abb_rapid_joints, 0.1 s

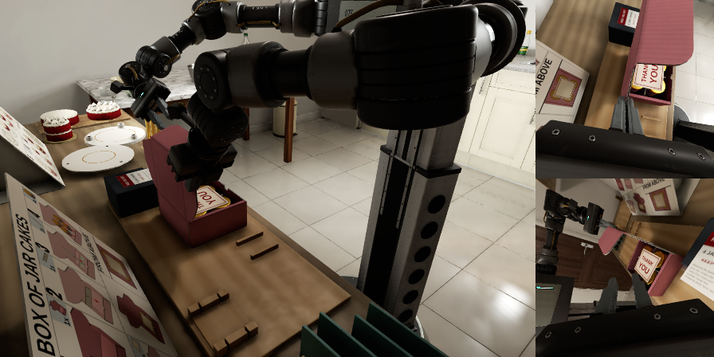R joints 92 37 -127 69 2 71 -60, 580 -194 239, -28 88 -38, 63 -13 -76, 26. L joints 89 37 -99 104 -46 1 -96, 558 110 200, 17 -54 -82, -95 -30 0, 2. Torso joints 777. Base. Camera 626 727 528, -31 -83 -46, -94 34 1
T_ROB_R: MoveAbsJ [91.9,37.4,-126.7,69.2,2.4,70.9,-59.8], vmax, fine, tool0;
T_ROB_R: g_MoveTo 25.8;
T_ROB_L: MoveAbsJ [89.5,37.2,-99.5,104.0,-46.0,1.1,-96.4], vmax, fine, tool0;
T_ROB_L: g_MoveTo 1.7;
Set_torso [777.4];
Set_base [0.0,0.0,0.0];

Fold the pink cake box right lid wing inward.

T_ROB_R: MoveAbsJ [98.9,33.3,-136.7,70.3,4.2,66.2,-73.4], vmax, fine, tool0;
T_ROB_L: MoveAbsJ [89.4,37.3,-99.4,104.0,-45.8,1.1,-96.4], vmax, fine, tool0;
T_ROB_L: g_MoveTo 0.1;
